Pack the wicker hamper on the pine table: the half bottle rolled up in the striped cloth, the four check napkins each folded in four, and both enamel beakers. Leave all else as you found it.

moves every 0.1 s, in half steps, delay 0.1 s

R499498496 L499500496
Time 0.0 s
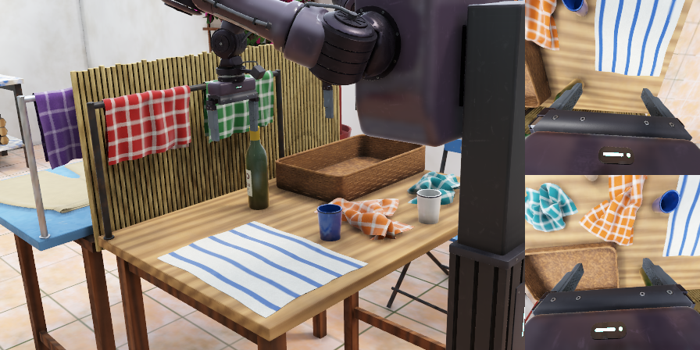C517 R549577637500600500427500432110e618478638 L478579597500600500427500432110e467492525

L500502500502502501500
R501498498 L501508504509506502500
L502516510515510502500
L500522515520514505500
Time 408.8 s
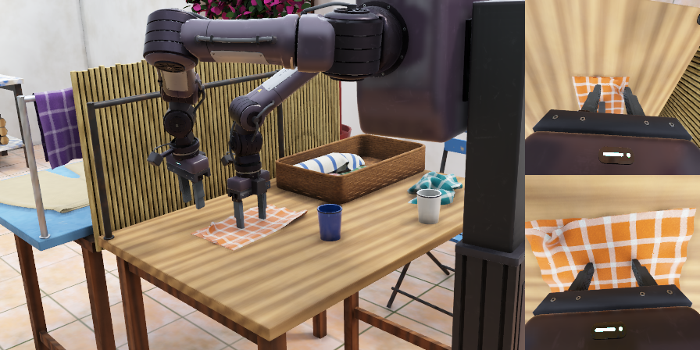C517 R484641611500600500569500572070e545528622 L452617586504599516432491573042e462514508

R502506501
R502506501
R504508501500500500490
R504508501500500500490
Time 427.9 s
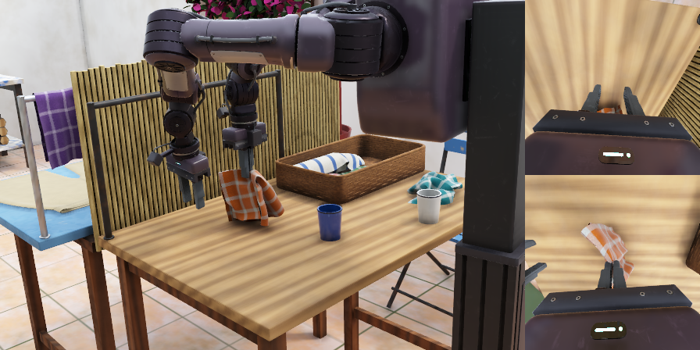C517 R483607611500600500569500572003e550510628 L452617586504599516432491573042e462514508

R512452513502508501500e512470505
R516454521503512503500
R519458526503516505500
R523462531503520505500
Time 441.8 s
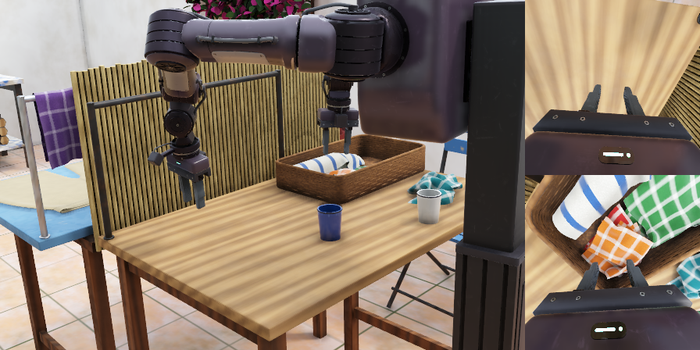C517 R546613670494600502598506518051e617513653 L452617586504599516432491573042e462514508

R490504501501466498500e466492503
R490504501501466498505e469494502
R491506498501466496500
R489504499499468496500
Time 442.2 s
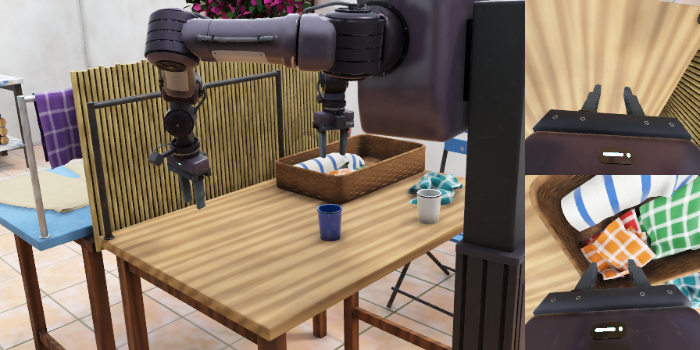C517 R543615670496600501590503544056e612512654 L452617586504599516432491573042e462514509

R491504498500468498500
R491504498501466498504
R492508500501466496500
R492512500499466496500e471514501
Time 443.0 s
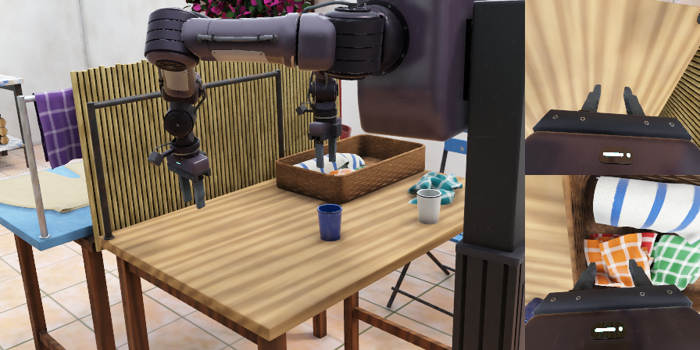C517 R539622671500600500556500583060e602514654 L452617586504599516432491573042e462514508

R494528500502476501500
R496518499500482502500
R501508498
hold
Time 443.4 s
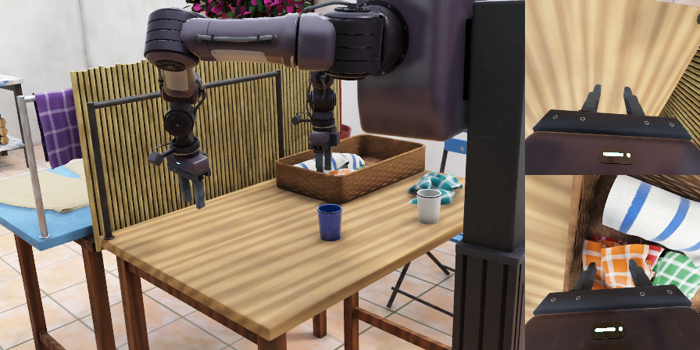C517 R538628671500600500541500591060e598516654 L452617586504599516432491573042e462514508

hold
hold
R500508498
R500518498
R499524496
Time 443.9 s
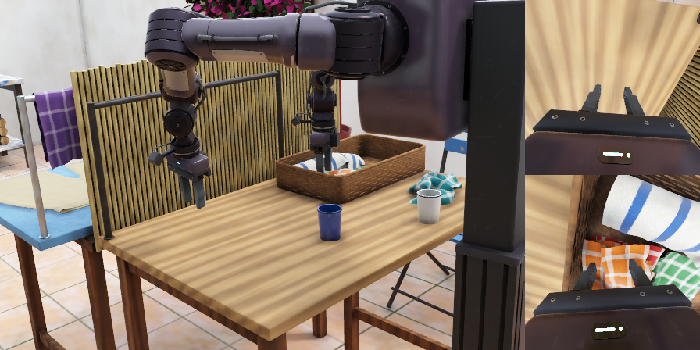C517 R538629671500600500541500591060e597517654 L452617586504599516432491573042e462514508

R499524496
R501520498
R503516497
R501508498
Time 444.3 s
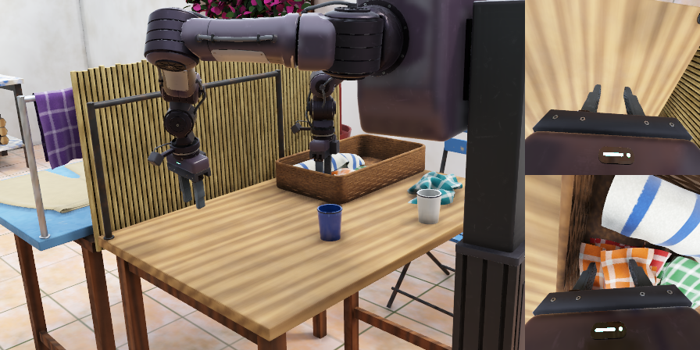C517 R537635671500600500541500591060e595520654 L452617586504599516432491573042e462514508

hold
hold
R501498498500500500490
R501498498500500500490
R501498498500500500490
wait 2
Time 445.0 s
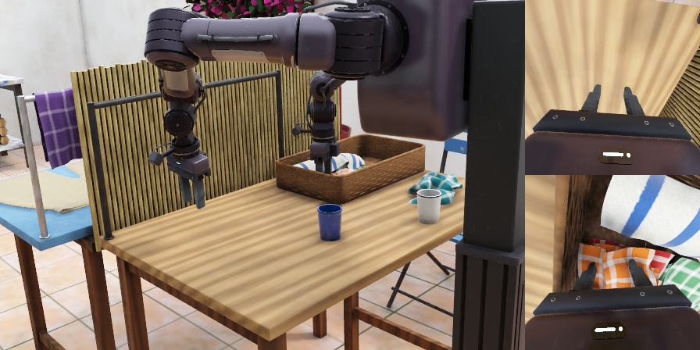C517 R537636671500600500541500591060e595521654 L452617586504599516432491573042e462514508

R501498498500500500497
hold
hold
hold
hold
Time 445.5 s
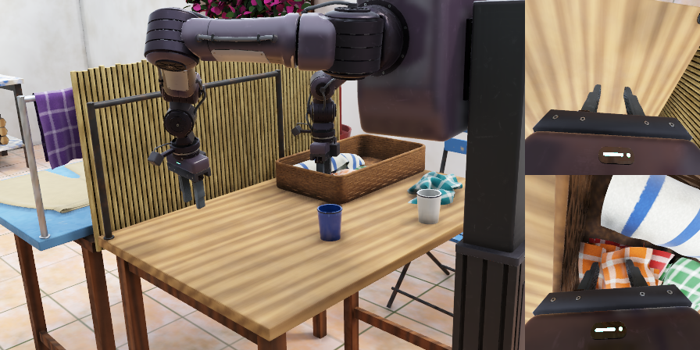C517 R538636671500600500541500591047e595521654 L452617586504599516432491573042e462514508

R501498498500500500490
hold
R500498498500500500497
hold
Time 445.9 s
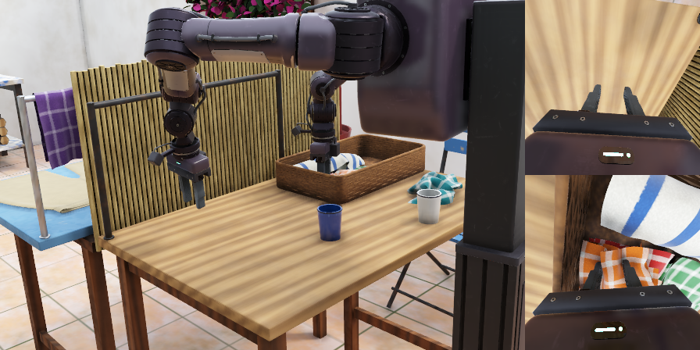C517 R538636671500600500541500591037e595521654 L452617586504599516432491573042e462514508

R501498498
R501498498502500500490
hold
hold
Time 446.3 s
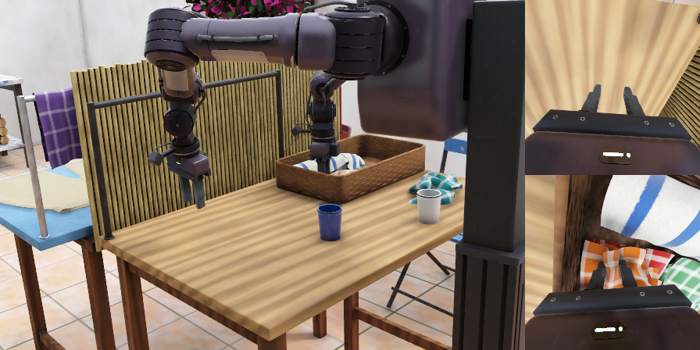C517 R537636671500600500541500591024e595521653 L452617586504599516432491573042e462514508

hold
R501498498500500500490
R501498498500500500490
R501498498500500500497
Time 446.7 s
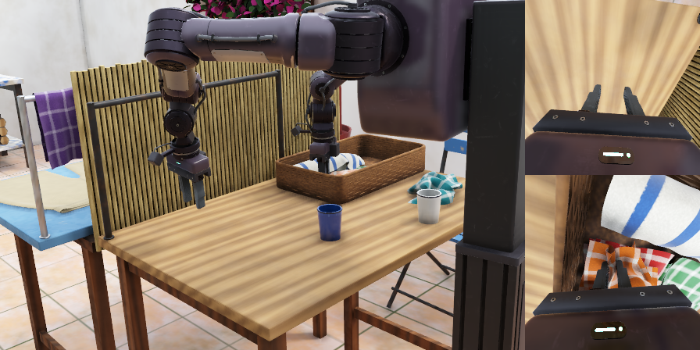C517 R537636671500600500541500591014e595521653 L452617586504599516432491573042e462514508

hold
R501498498500500500494
R501498498500500500494
hold
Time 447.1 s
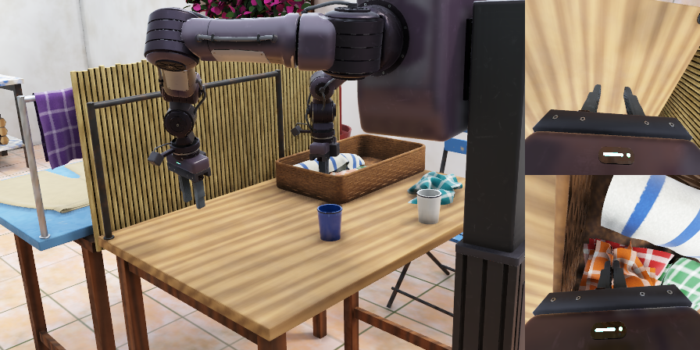C517 R537636671500600500541500591004e595521653 L452617586504599516432491573042e462514508

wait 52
R501496498
R503490497
R505484497500504500500
R507474496500508500500
R509466496500508500500
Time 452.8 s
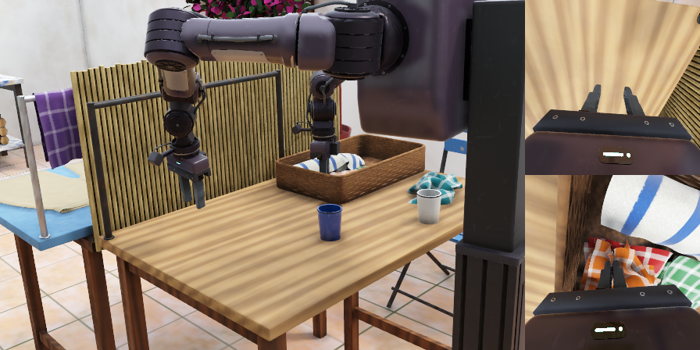C517 R538634671500600500542500591003e596520654 L452617586504599516432491573042e462514508

R511462495500510500500
R511462495500510500500
R511462495500510500500
R511462493500512500500
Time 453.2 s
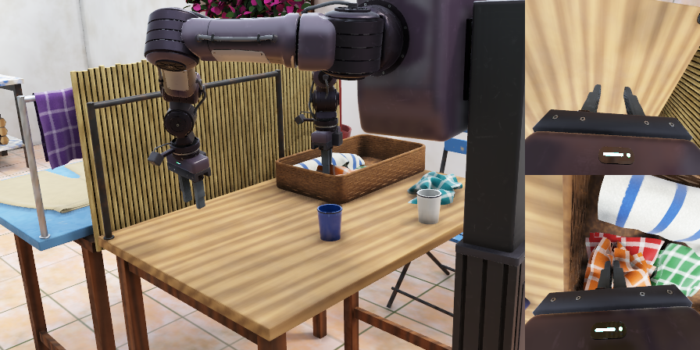C517 R540627670500600500549500587003e601516654 L452617586504599516432491573042e462514508

R511462493500512500500
R511462493500512500500
R510462491500514500500
R510462489500514500500
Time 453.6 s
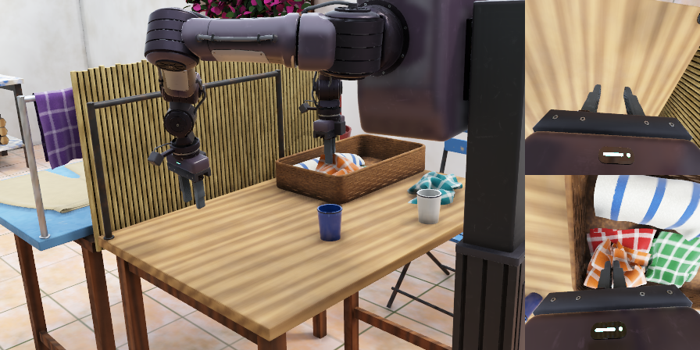C517 R542618669500600500557500582003e606513654 L452617586504599516432491573042e462514508

R512464489500512500500
R512466491500512500500
R509472494500510500500
R505480495500506498500
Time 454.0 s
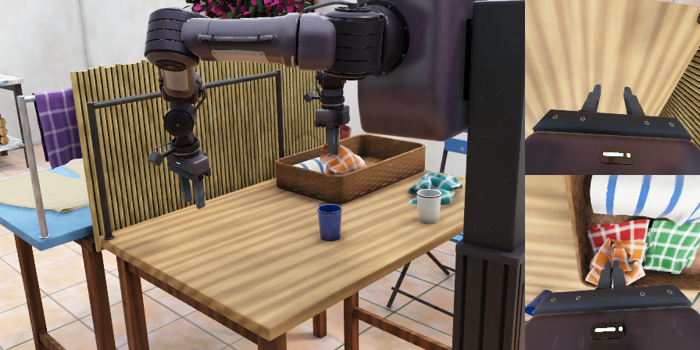C517 R544611668499600500565500576003e612511654 L452617586504599516432491573042e462514508

R503490495
hold
hold
hold
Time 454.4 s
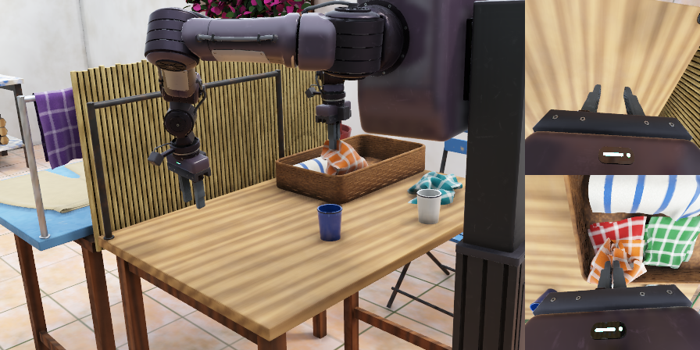C517 R545608667500600500567500575003e612510654 L452617586504599516432491573042e462514509

hold
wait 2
R500486498502502501500
R499474496503504503500
R501460496506504507500
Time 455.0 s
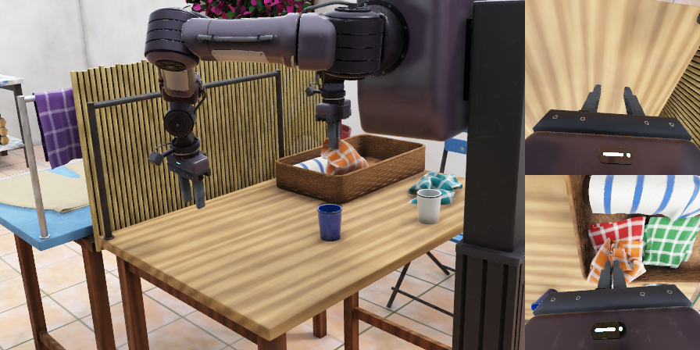C517 R544606667499600501567500574003e613510654 L452617586504599516432491573042e462514509

R501450496508504506500
R501444496508504506500
R501444496508504506500
R499444496508504508500
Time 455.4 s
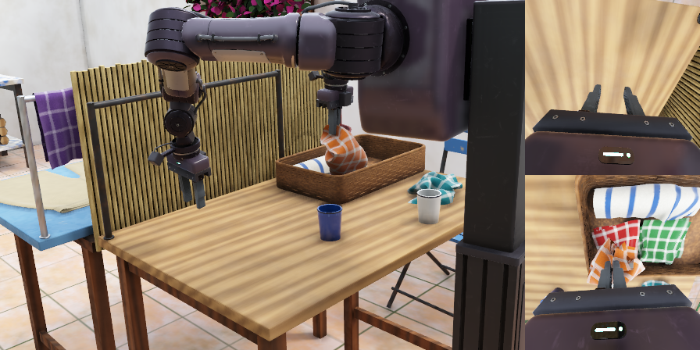C517 R545596667494600506570500572003e619508653 L452617586504599516432491573042e462514508

R497442497506504509500
R497442495506506507500
R498444492508504506500e509478494
R496446491508502508500e508472492
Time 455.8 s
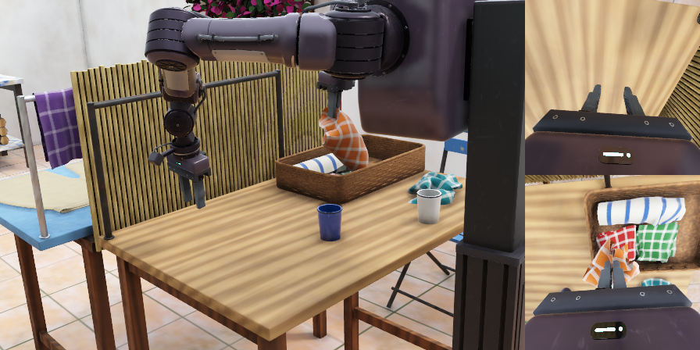C517 R544583666488599512572500569003e624506651 L452617586504599516432491573042e462514509

R491446490508504508500e504474493
R488446487508502508500e500476494
R485448483508500508500e499476494
R484450479510500508500e492472494
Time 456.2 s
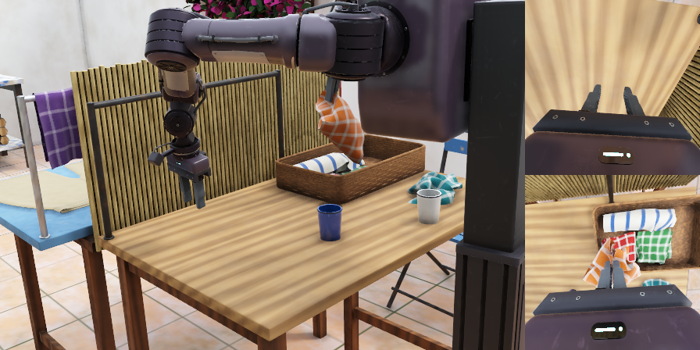C517 R542571664482597519573501568003e627501649 L452617586504599516432491573042e462514508

R482452478510502508500e490470494
R479454476508500506500e486468493
R478460473506500507500e484470494
R475470467505500505500e480468495
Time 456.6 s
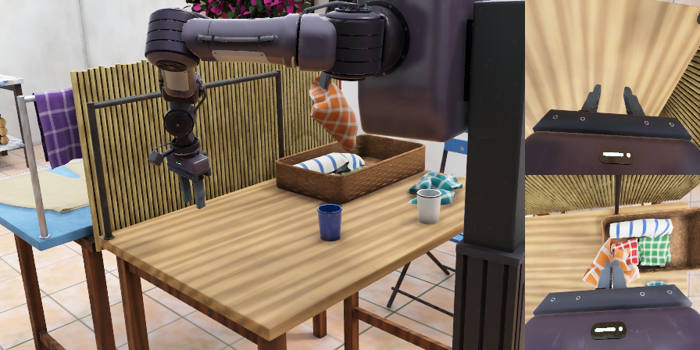C517 R537561660477594525573500568003e627495648 L452617586504599516432491573042e462514509

R474478463505500503500e471462493
R471486460503500503500e465466492
R470490456e462472495
R470494454500500502500e456476497
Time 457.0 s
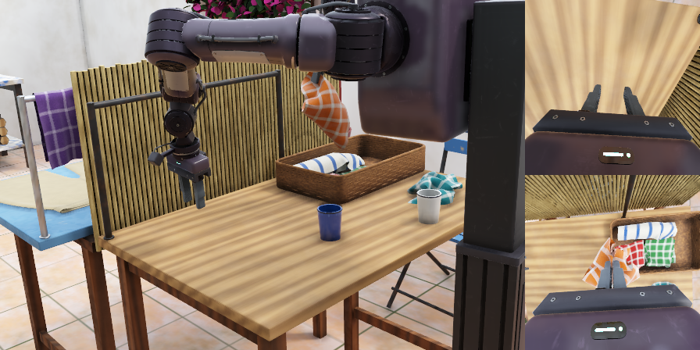C517 R531557652474592528574500568003e622487646 L452617586504599516432491573042e462514509

R468498455e451476496
R468500455e450476492
R467498453500500502500e451470486
R469498452e451464480
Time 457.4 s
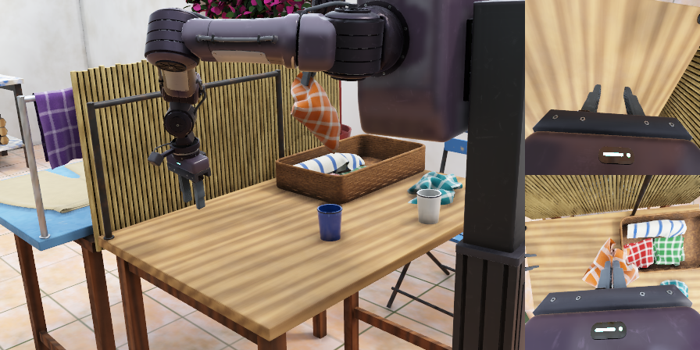C517 R523557642474592528574500568003e612482645 L452617586504599516432491573042e462514509

R471498452502500501500e449470480
R472500454e448480484
R470500454
R472502454
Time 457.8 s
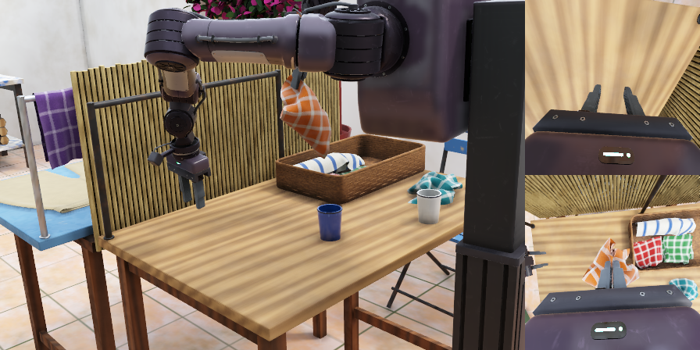C517 R516557632473592530574500568003e602475640 L452617586504599516432491573042e462514508

R475508453
R479512452
R481514451498500500500
R485516450
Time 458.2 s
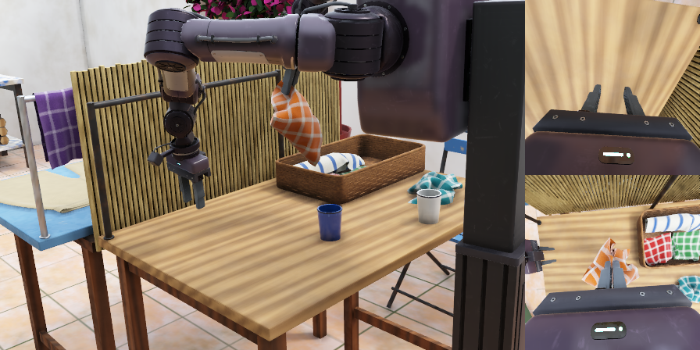C517 R510559622473592530574500568003e591473637 L452617586504599516432491573042e462514509

R488520452498500499500e456496480
R489522451
R489522451498500499500
R489522451497498497500
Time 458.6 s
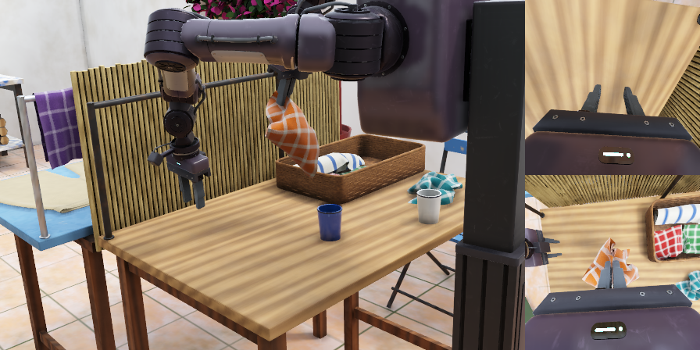C517 R507564611474592528574500567003e581472633 L452617586504599516432491573042e462514508

R489524451497498497500
R489524451498500499500
R490522455498500499500
R493516465
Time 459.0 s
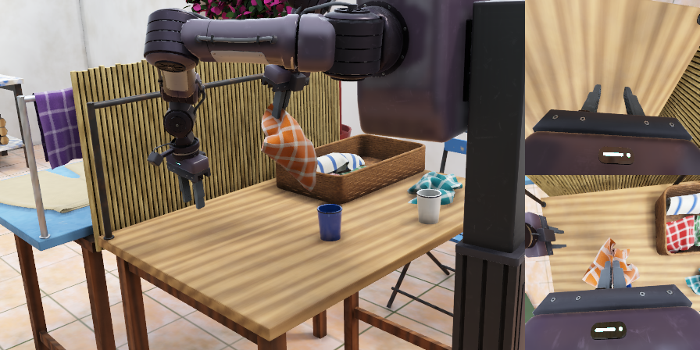C517 R504570600476593526573500568003e571474628 L452617586504599516432491573042e462514508

R497510474498500500500
R501504487
hold
hold
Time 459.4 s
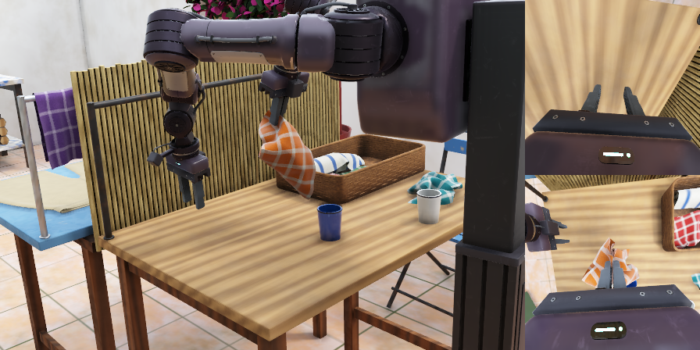C517 R502572595476594525574500568003e566475625 L452617586504599516432491573042e462514508

hold
hold
hold
R504500501
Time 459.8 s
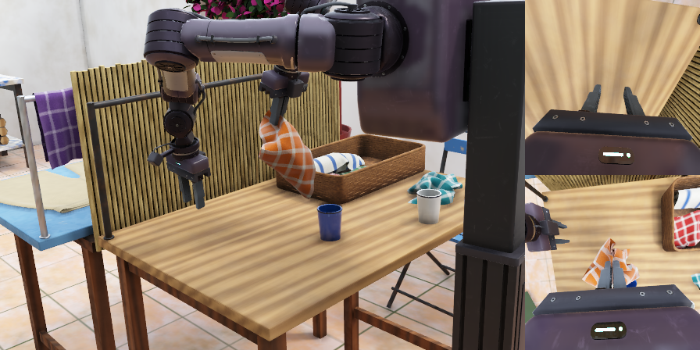C517 R503572596476594525573500568003e566475626 L452617586504599516432491573042e462514508

R505500503
hold
hold
hold
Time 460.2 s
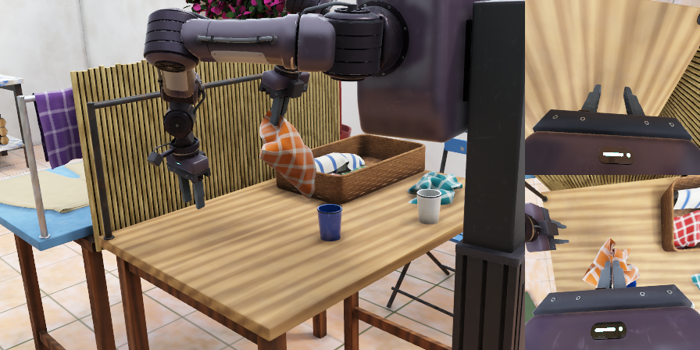C517 R503572596476594525573500568003e566475626 L452617586504599516432491573042e462514508

hold
hold
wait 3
R501502504500500498500
R496508507
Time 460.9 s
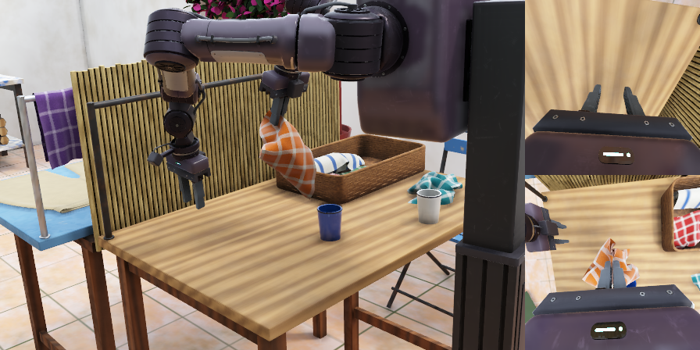C517 R503572596476594525573500568003e566475626 L452617586504599516432491573042e462514508

R493516512498500499500
R490520519497500497500
R489522521497500497500
R489522519497500497500
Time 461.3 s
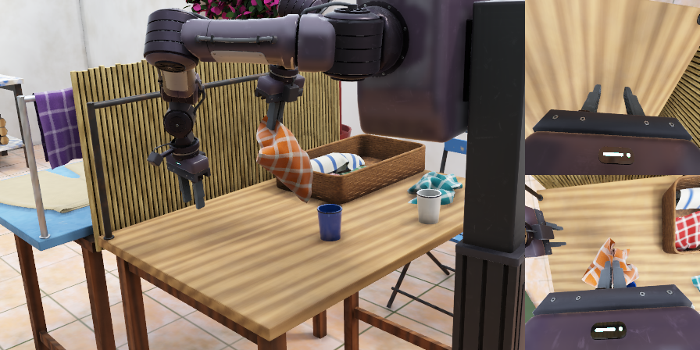C517 R500576600479595524573499568003e565478627 L452617586504599516432491573042e462514508

R489524521497500497500e493514506
R489524521496500499500e493516506
R489524519496500499500
R489524519498500499500
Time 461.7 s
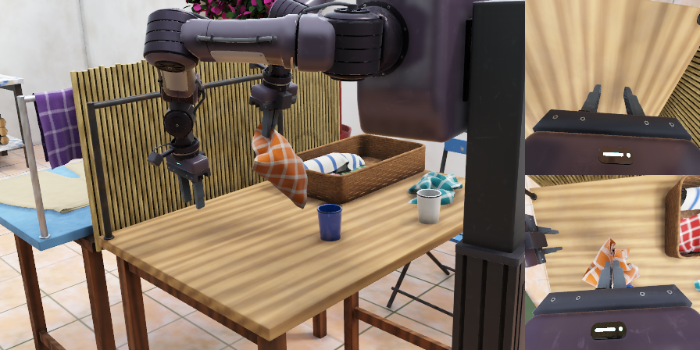C517 R497582604481596521573500568003e564481629 L452617586504599516432491573042e462514508

R489524519498500499500
R488524518498500499500
R490524517500500498500
R490526517498500499500
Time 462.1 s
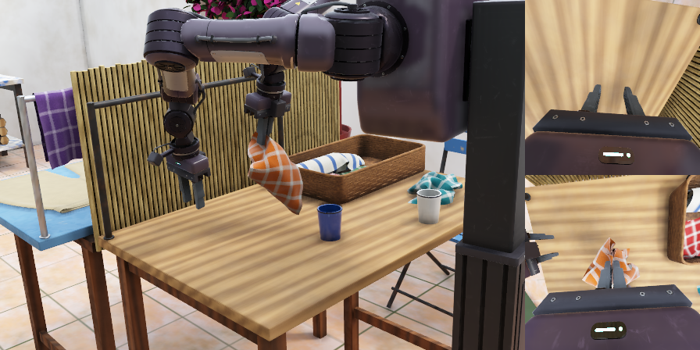C517 R494588609483597519573500568003e562485630 L452617586504599516432491573042e462514508

R488526518498500499500
R490526519
R490526517498500499500
R490526517
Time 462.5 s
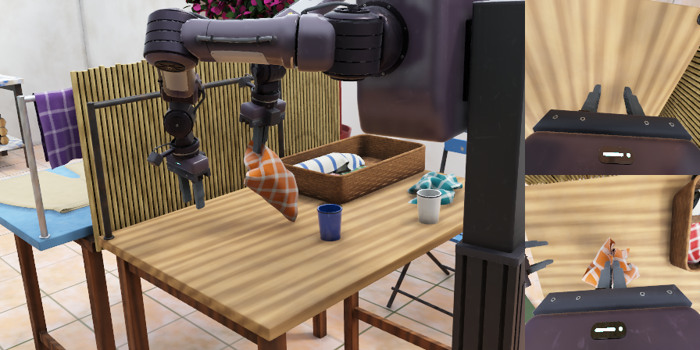C517 R491594613484597518573500568003e560489630 L452617586504599516432491573042e462514508

R490526517
R490526517498500499500
R490526517
R492526517498500499500
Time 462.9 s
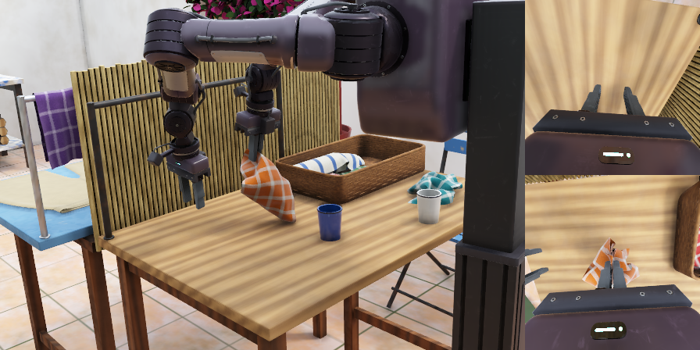C517 R488600617485598516573500568003e558494631 L452617586504599516432491573042e462514508

R493518512
R496512507
hold
R502500501
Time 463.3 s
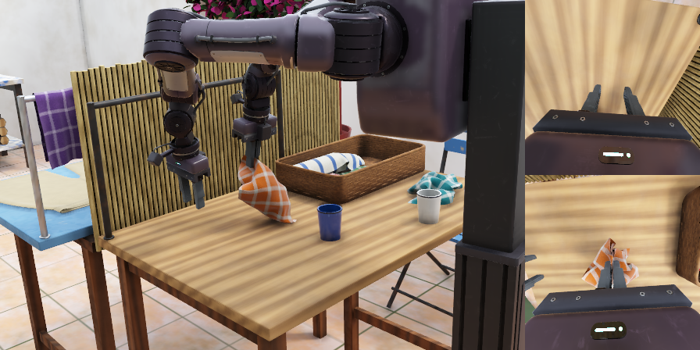C517 R486604619486598515573500568003e556497631 L452617586504599516432491573042e462514508

hold
hold
hold
hold
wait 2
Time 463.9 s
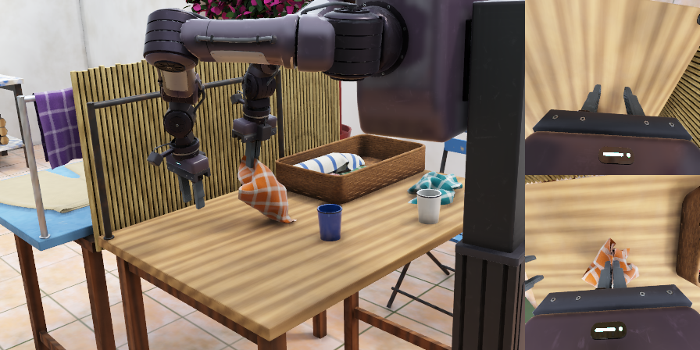C517 R486604620486598515573500568003e556497631 L452617586504599516432491573042e462514508

hold
R502504500500500498500
R502510501e490506492
R500520502497500497500e488514493
R499524502495500497500e488520495
R499528502495500497500
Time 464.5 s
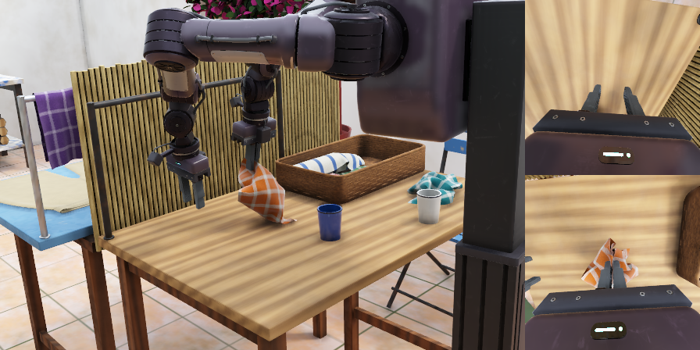C517 R486607620488598514573499568003e555499630 L452617586504599516432491573042e462514508

R499528504497500497500
R501530504497500497500
R499528502495500497500e490538501
R499528502495500497500e493546504
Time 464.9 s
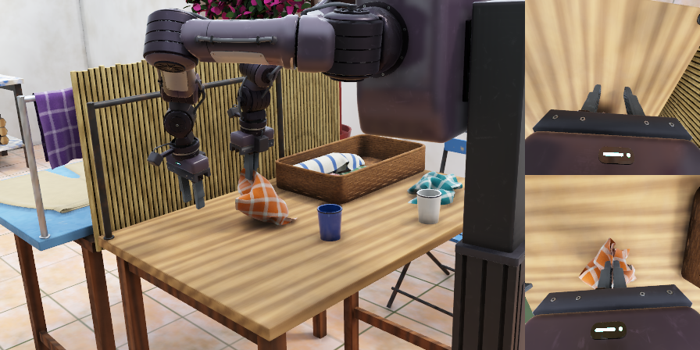C517 R485614621491599511573499568003e552503629 L452617586504599516432491573042e462514508

R500530506495500497500e491536498
R498530507497500497500e487530491
R496526507498500499500e487534489
R494526508498500499500e490538492
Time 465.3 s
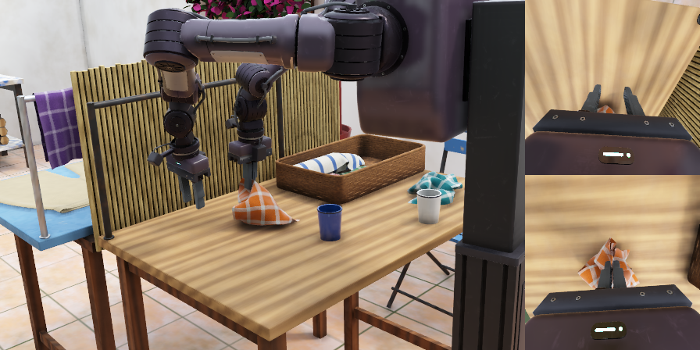C517 R484621622493599508573500568003e551511629 L452617586504599516432491573042e462514508

R494524510497500497500e487540491
R492524510497500497500e483536484
R494528510498500499500e483528482
R492526510498500499500e484530479
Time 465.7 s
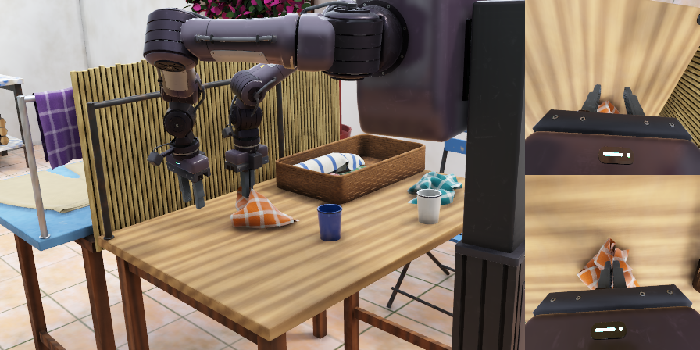C517 R482627624496600505573499568003e549518628 L452617586504599516432491573042e462514508

R492524510498500499500e487538481
R494524508498500499500e489542480
R496526507497500497500
R496528509495500497500
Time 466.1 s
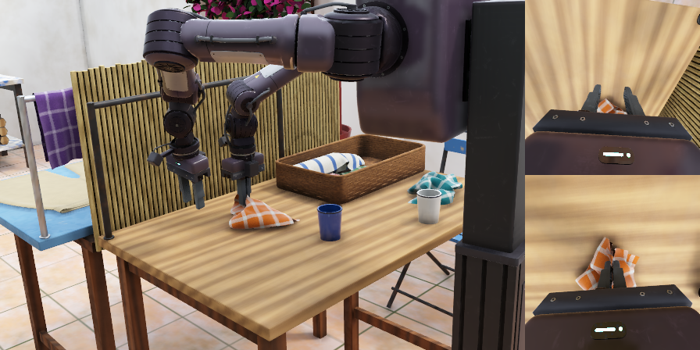C517 R479633626498600503573500568003e547525624 L452617586504599516432491573042e462514508

R496524507496500499500
R499520504498500499500
R500512502500500498500e488534470
R504506501
